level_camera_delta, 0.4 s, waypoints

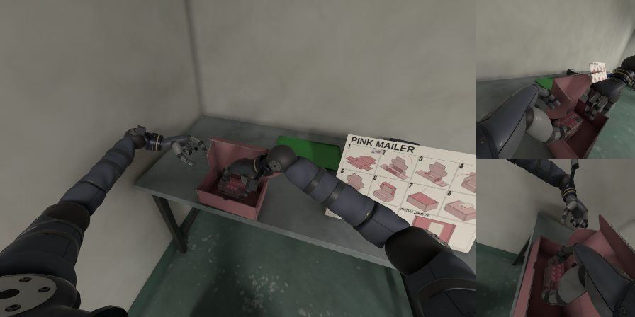R -5 478 409, -12 99 6, -79 -13 60, 67, tips 15 7 124, 24 89 125, 6 89 125, -10 40 66, -21 39 59. L -149 435 511, 70 58 -42, -64 25 -72, 41, tips 15 -19 124, 23 -75 126, 7 -75 125, -10 -40 66, -22 -39 60. Base. Head 17 41. Camera 600, 0 65 76, 100 0 0

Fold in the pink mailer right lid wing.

R541490490492528521497t499500500i500497500m500497500r500500500l500500500 L490509467526520512509t501505500i500495500m500495500r500500499l500500499 B500500500
